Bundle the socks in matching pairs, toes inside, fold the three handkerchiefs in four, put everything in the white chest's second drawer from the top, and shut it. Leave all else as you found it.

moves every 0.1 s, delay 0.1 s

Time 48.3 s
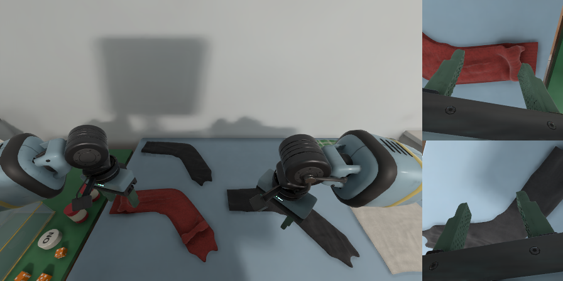C540 R544606299500600500433500574053e616556280 L439609311500600500404499526073e374563268 E500540

R542498514500497500500e527491474 L542502488499514500503
R542498515500497500500 L542502489500514500500
R540498514 L541504488500514500500
R534496512500499500500 L543508486501515500500
R527496509 L544514484501516501500e534509520
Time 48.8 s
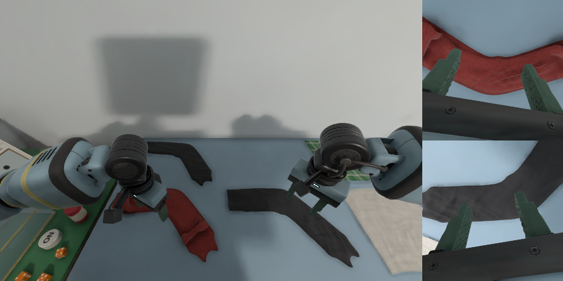C540 R566605307499600500430500571054e629553266 L461611304499600500414499551076e388568280 E500540

R523496508 L545518484501516501500
R523496508 L545518484501515501500
R523497508 L545518483501515502500
R521497507 L542517485502515502500
R513498505 L526517491501509501500
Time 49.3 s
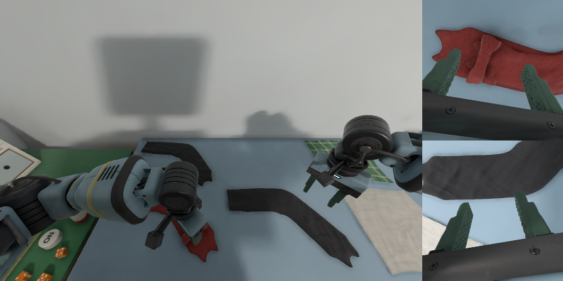C540 R578604311499600500429500571054e634552259 L486620295496600503432495573076e409575290 E500540

L509517496
L500518500500500499500
L499516500
L499510500
hold
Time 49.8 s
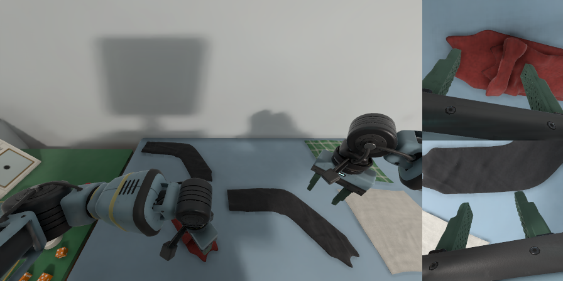C540 R581603312499600500429500571054e635551258 L490629294496600504436495577076e415580290 E500540

hold
R500500500
L500500500
hold
L500501500
L500502500
L500503500
L500503500
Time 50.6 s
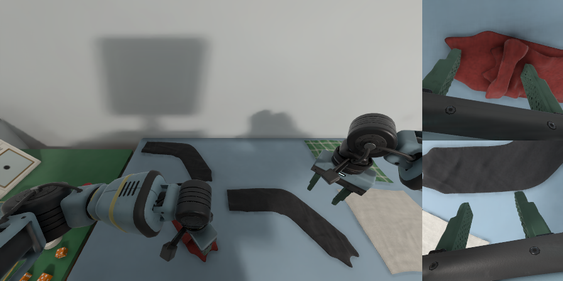C540 R581603312499600500429500571054e635551258 L490630294496600504436495577076e415580289 E500540

L500503500
L500503500
L500503500
L500503500
L499503500
